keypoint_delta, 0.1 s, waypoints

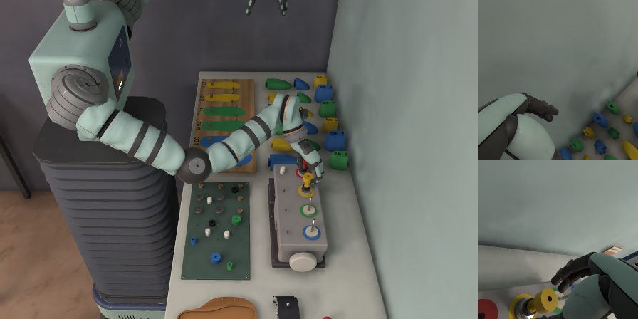R 194 847 814, 0 100 0, 63 -1 -78, 44, tips 14 9 104, 19 66 105, 5 66 105. L 75 526 1140, 0 100 0, -100 0 1, 81, tips 13 10 103, 18 -89 104, 3 -90 105. Base. Camera 1873, 0 70 72, 100 0 0

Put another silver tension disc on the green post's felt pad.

R470490500503500497497500503t498503500i501499500m501500501 L501500499 B500500500
